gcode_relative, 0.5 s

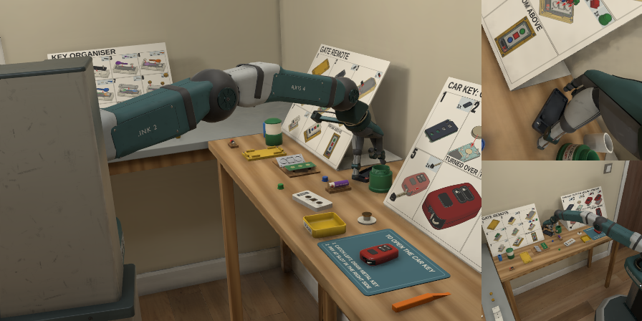R 467 -690 23, -5 -4 -100, 56 -83 0, 72, tips 15 -12 123, 15 105 124, 6 43 74. Base. Camera -802 -199 514, 94 -13 -32, -16 -99 -7

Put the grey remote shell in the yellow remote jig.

G91 G1 X0.0 Y0.0 Z-6.5 A0.0 B0.0 C0.0 S64.1
M100 (thumb) 0.2 4.7 0.9
M100 (index) -0.7 -7.2 0.5
